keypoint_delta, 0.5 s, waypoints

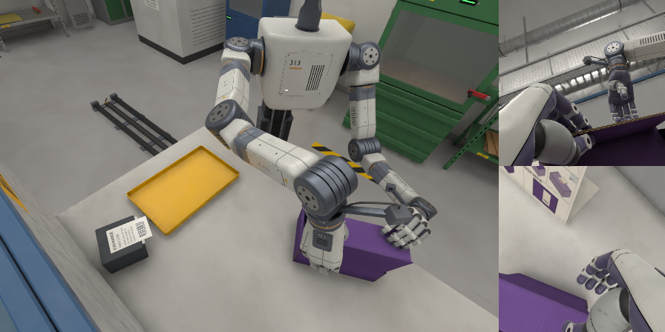R 226 490 231, 50 73 46, -19 61 -77, 52, tips 15 14 124, 21 80 125, 4 81 125, -13 81 122, -28 83 110. L 381 547 287, -84 18 -51, 7 97 23, 0, tips 17 -40 124, 21 -52 125, 0 -54 127, -15 -55 124, -30 -54 111. Base. Camera 1663, 6 74 67, 100 -8 0

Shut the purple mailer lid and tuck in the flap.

R512519507498507491503493511t500513499i500494500m500497500r500497500l500497500 L499510496499503504500503503t504466481i498520490m504514493r503512495l503507498 B500500500
